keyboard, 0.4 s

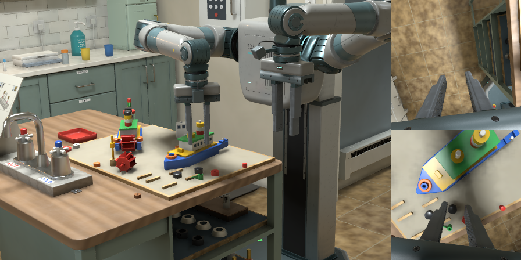R -6 508 1692, 0 100 1, 100 0 10, 36. L 208 400 1411, 0 100 0, -65 0 76, 40. Base. Camera 611, -1 27 96, 100 3 0

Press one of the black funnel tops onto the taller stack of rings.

R> a1 f27 s19
